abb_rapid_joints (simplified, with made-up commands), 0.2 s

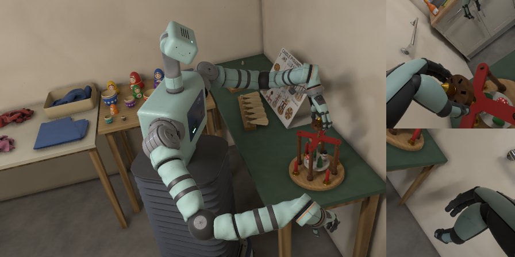R joints 45 50 -28 80 96 -77 -2, 574 -273 942, 0 0 -100, 72 70 0, 35, tips 12 15 104, 18 63 106, 4 63 105. L joints 56 45 -27 96 101 -97 25, 536 150 1061, -2 -1 -100, -64 77 0, 51, tips 13 -7 105, 18 -71 105, 3 -71 105. Torso joints 296. Base. Camera 548 -1029 1897, -35 74 -57, 93 32 -16
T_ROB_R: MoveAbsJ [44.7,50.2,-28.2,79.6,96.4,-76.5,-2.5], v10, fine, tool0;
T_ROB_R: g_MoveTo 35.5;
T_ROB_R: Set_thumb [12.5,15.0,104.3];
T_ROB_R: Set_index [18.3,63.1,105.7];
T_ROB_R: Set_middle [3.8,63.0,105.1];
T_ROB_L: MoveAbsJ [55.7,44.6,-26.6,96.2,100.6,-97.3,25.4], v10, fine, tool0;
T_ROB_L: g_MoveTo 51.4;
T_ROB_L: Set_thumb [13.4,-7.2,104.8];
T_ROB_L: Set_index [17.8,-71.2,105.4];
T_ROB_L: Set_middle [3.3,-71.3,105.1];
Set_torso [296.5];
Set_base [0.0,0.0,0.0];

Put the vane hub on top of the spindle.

T_ROB_R: MoveAbsJ [44.7,50.0,-28.2,79.3,96.4,-76.5,-2.6], v10, fine, tool0;
T_ROB_R: g_MoveTo 35.1;
T_ROB_R: Set_thumb [12.5,15.1,104.3];
T_ROB_R: Set_index [18.2,63.1,105.6];
T_ROB_R: Set_middle [3.8,63.1,105.0];
T_ROB_L: MoveAbsJ [54.0,43.6,-26.0,96.2,99.1,-97.0,24.4], v50, fine, tool0;
T_ROB_L: g_MoveTo 37.0;
T_ROB_L: Set_thumb [17.2,-42.2,95.8];
T_ROB_L: Set_index [17.0,-48.3,101.4];
T_ROB_L: Set_middle [4.0,-58.8,102.4];
